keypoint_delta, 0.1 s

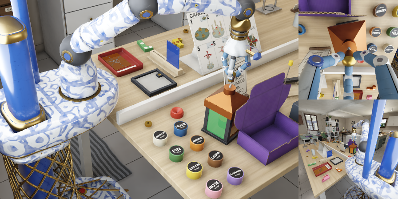R 315 770 1198, 1 100 0, -99 1 -11, 21, tips 0 -17 146, 16 10 145, -17 11 146. Base. Camera 1043, 1 60 80, 100 -2 0

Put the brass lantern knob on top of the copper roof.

R501513498485499501514499504t500524485i471484480m532483477 B500500500
